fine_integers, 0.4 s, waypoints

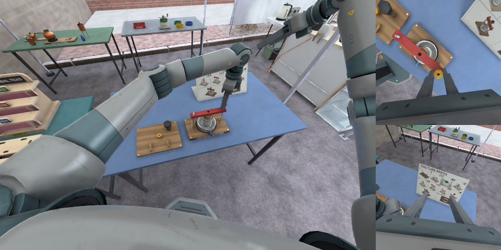R 841 -249 425, 55 45 -71, 63 -78 0, 71. L 670 -107 180, 0 0 -100, 96 -29 0, 28. Base. Camera 131 9 662, 60 10 -80, 16 -99 0
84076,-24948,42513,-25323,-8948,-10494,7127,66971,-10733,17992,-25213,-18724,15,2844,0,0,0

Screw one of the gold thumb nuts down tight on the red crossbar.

84076,-24936,42516,-25331,-8954,-10494,7127,66869,-10902,17441,-25213,-18723,11,2251,-2,-2,-1
